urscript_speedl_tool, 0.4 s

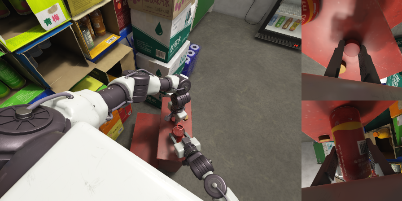R 134 734 292, -28 50 82, -95 0 -32, 59. L 138 790 396, 0 100 0, -49 0 87, 31. Camera 1297, 0 83 56, 100 0 0

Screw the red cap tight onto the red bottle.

speedl(in_tool([0.000, 0.000, 0.000, 0.00, 0.00, 0.00]), a=5) # right
rq_move(133) # right
speedl(in_tool([0.000, -0.001, -0.183, 0.00, 0.00, 0.00]), a=5) # left
rq_move(255) # left
